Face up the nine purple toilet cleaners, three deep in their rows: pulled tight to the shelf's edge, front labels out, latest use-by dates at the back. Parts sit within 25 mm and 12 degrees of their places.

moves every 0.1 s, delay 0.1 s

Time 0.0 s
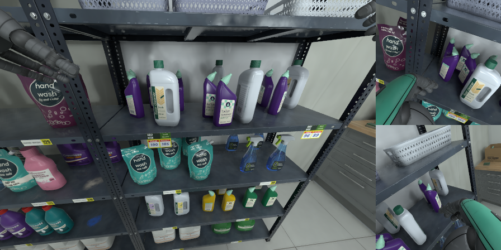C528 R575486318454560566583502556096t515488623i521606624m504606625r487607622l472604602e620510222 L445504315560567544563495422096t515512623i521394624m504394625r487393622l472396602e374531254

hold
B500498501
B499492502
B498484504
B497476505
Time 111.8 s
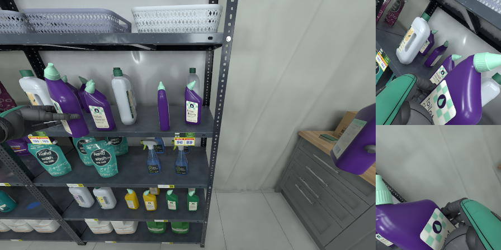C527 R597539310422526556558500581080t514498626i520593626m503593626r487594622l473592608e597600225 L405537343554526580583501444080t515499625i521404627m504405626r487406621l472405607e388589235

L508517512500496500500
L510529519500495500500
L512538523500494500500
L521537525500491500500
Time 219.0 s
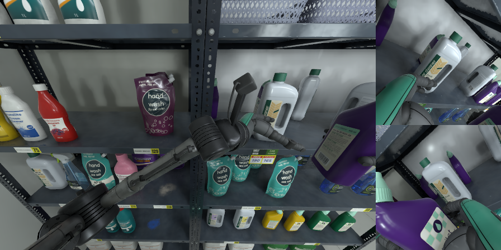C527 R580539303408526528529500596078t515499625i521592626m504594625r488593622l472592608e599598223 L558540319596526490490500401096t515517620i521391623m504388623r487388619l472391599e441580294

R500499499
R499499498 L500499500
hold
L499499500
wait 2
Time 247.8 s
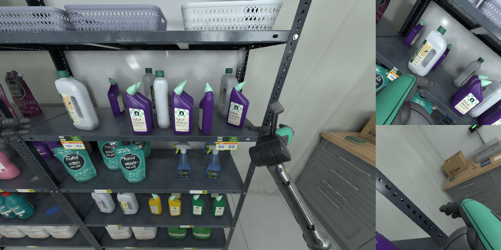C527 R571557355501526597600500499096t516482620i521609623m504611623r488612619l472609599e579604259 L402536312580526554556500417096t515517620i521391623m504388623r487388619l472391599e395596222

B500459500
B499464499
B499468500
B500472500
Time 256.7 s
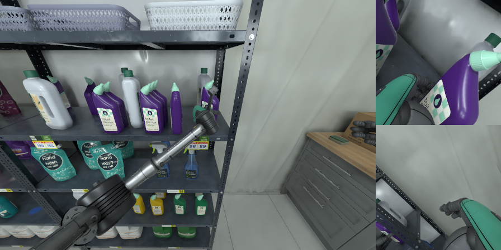C528 R599538310422526557559500581096t516482620i521610622m504611623r488612619l472609599e597601228 L526553393561526574577500436079t514500626i521407626m504405625r487405622l472406607e452575296

L486496457500491500500e491515492
L484497455500490500500e491513493
L484497459501490500500e493512493
L481497463500491500500e493511493
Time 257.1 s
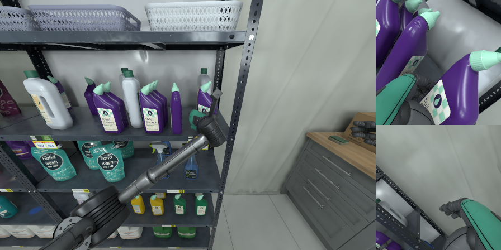C527 R599538310422526557559500581096t516482620i521610622m504611623r488612619l472609599e597601229 L519552376551526582585500447079t514500626i521407626m504405625r487405622l472406607e449581294

L479494466500492500500e492509494
L475492470500492500500e489507495
L471492474501493500500e487506496
L468490479501493500500e484504497
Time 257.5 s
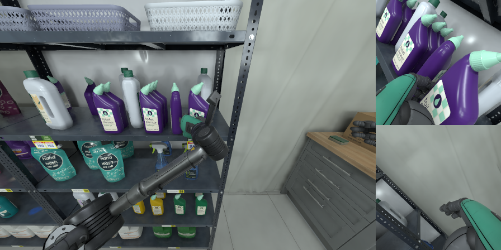C527 R599538310422526557559500581096t516482620i521610622m504611623r488612619l472609599e596601228 L509551363541526587590499457079t514500626i521407626m504405625r487405622l472406607e445585291

L465489485500494500500e482503497
L463488490500494500500e480501498
L461489494500494501500e479500497
L458488497500494500500e477500497
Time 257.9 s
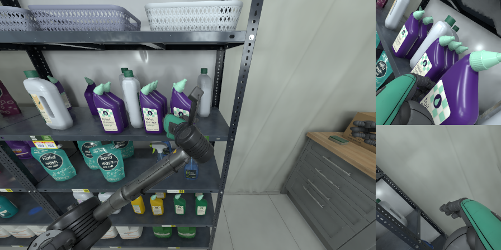C527 R599538310422526557559500581096t516482620i521610622m504611623r488612619l472609599e597601229 L494547357534526591594500465079t514500626i521407626m504405625r487405622l472406607e437586289

L455488499500494500500e475499496
L453490500500494500500e473499494
L451490501500493500500e472498493
L450493502500493500500e471499490
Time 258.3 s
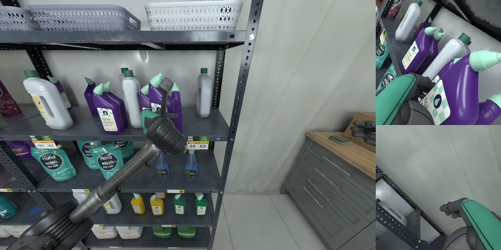C527 R599538310422526557559500581096t516482620i521610622m504611623r488612619l472609599e597601228 L474543358526526593596500473079t514500626i521407626m504405625r487405622l472406607e427586287

L449497502500493500500e470501486
L449501502501493500500t503477501i500515501r501506500e469502482
L448504502501493501500e469502479
L448508502500493501500e469502476
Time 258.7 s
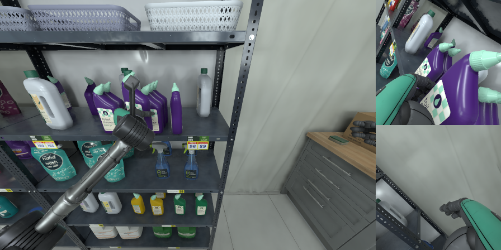C527 R599538310422526557559500581096t516482620i521610622m504611623r488612619l472609599e597601228 L452543359517526595599500483079t514500626i521407626m504405625r487405622l472406607e414586281

L449511502500493500500e471501474
L455514503500494500500e475501474
L461515503500495500500e480501477
L470511503500496500500e485500483
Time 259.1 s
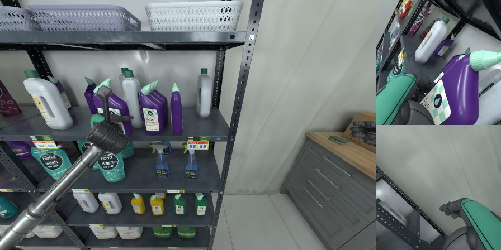C527 R599538310422526557559500581096t516482620i521610622m504611623r488612619l472609599e597601228 L431549361508526596600500491079t514500626i520407626m504406625r487405622l472406607e401587270

L477505503500497500500e490499489
L487501502500498500500e495498495
hold
L500498499
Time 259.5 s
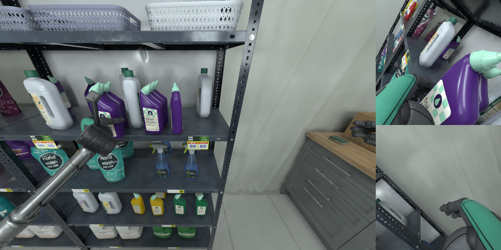C527 R599538310422526557559499581096t516482620i521610622m504611623r488612619l472609599e597601228 L423552362505526596600500495079t514500626i520407626m504406625r487405622l472406607e396587264

hold
hold
hold
hold
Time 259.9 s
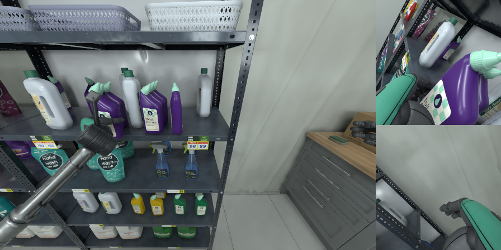C527 R599538310422526557559500581096t516482620i521610622m504611623r488612619l472609599e597601228 L422551362505526596600500495079t514500626i520407626m504406625r487405622l472406607e396587265

L501498499
hold
hold
hold
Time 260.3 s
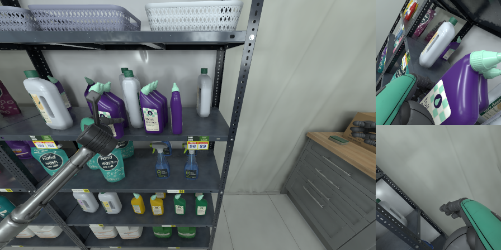C527 R599538310422526557559500581096t516482620i521610622m504611623r488612619l472609599e597601228 L423551362505526596600500495079t514500626i520407626m504406625r487405622l472406607e396587265

L494499500500499500500
L487499502500498500500
L484499504500498500500t501477501
L485499505500498500500
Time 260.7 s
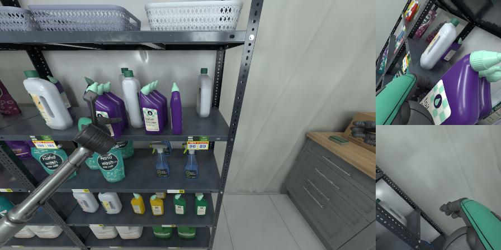C527 R599538310422526557559500581096t516482620i521610622m504611623r488612619l472609599e597601228 L419551363503526597600500497079t514500626i520407626m504406625r487406622l472406607e396586264

L488499507500498500500
L492500510
L496500513
L499501514e503497508
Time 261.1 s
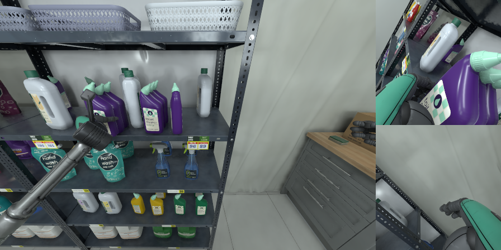C527 R599538310422526557559500581096t516482620i521610622m504611623r488612619l472609599e597601229 L414552367501526597600500499079t514500626i520407626m504406625r487405622l472406607e395586264

L501500515e504497509
L500501516e505498510
L500502517
L500502517
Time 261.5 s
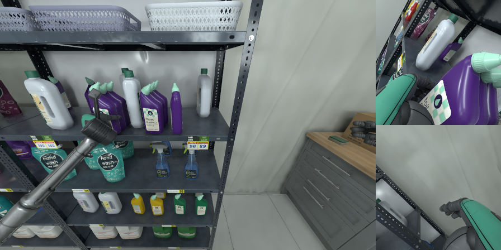C527 R599538310422526557559499581096t516482620i521610622m504611623r488612619l472609599e597601229 L414552374501526597600500499079t513501626i520407626m503406625r487405621l472406607e397585268

L501502516
L501502514t504477501r501506501
L501503508
L500505502
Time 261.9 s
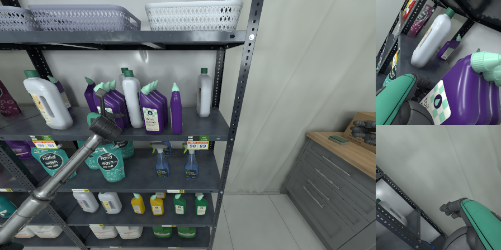C527 R599538310422526557559499581096t516482620i521610622m504611623r488612619l472609599e597601229 L414554380501526597600500499079t514501626i520407626m503406625r487405622l472406607e400585271

L500504500
hold
hold
L500501499t501484502i500510501m500504500r500503500
Lt500495501i500503500m500501500r500501500
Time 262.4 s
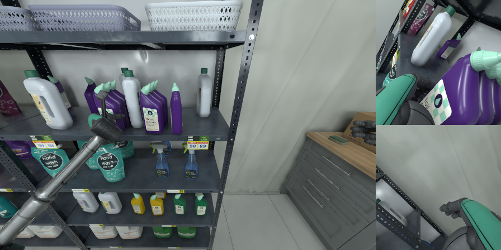C527 R599538310422526557559499581096t516482620i521610622m504611623r488612619l472609599e597601229 L414555380501526597600500499079t515501626i521407626m504406625r487406622l472406607e400586271

L500500498t500501500i500499500m500499500r500499500l500499500
Li500499500m500498500r500498500l500498500
L500500498t499501500i500498500m500498500r500498500
L500499497t499501500i500498500m500498500r500498500l500498499
